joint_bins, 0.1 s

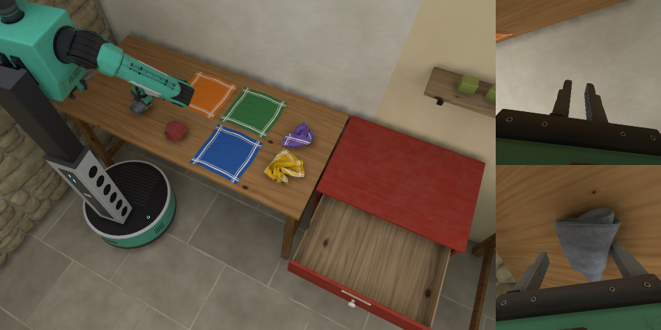R joints 24 42 -83 101 -143 35 -97, 351 -103 862, 13 48 -87, -24 -83 -50, 91. L joints -24 36 -43 108 -105 -34 -82, 362 158 991, 94 -31 -13, 34 85 40, 20. Torso joints 937. Base. Camera -707 -1181 2385, 48 20 -85, 33 -94 -4

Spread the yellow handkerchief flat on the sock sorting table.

128 132 128 132 129 129 128 212 128 128 128 128 128 128 128 47 128 128 128 128
